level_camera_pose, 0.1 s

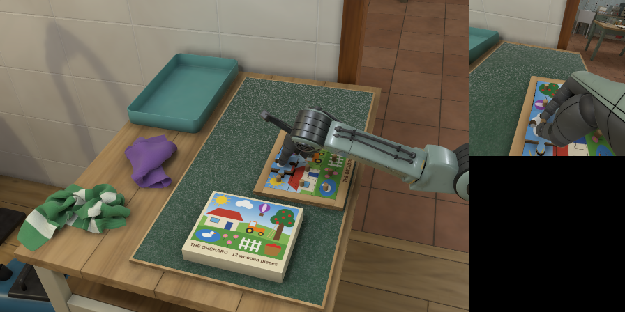R 86 797 982, -38 90 22, 55 3 84, 0, tips 20 42 149, 22 67 150, 8 54 76, -14 52 67. Camera 1674, -4 62 78, 100 6 0
R522699495462590522555503584000t500500500i500500500m500500500r500500500

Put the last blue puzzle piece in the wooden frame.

R522699495462590522554503584000t502511497i501489496
